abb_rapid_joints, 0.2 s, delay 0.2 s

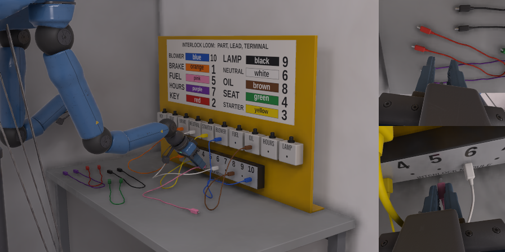R joints -12 16 79 -11 -53 16, 677 -120 77, 68 0 -73, 0 -100 0, 13. L joints 19 -12 132 7 -107 -26, 375 290 135, 25 -4 -97, -17 -98 0, 24. Torso joints 774. Base. Camera -450 -1723 596, 55 82 -18, 83 -56 -2
T_ROB_R: MoveAbsJ [-12.2,16.0,79.1,-10.5,-53.4,15.5], vmax, fine, tool0;
T_ROB_R: g_MoveTo 12.9;
T_ROB_L: MoveAbsJ [19.3,-12.3,132.0,7.4,-106.7,-26.4], vmax, fine, tool0;
T_ROB_L: g_MoveTo 24.4;
Set_torso [774.0];
Set_base [0.0,0.0,0.0];

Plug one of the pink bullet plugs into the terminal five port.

T_ROB_R: MoveAbsJ [-12.1,15.9,79.2,-10.4,-53.5,15.4], vmax, fine, tool0;
T_ROB_R: g_MoveTo 0.0;
Set_base [-0.1,0.0,0.0];
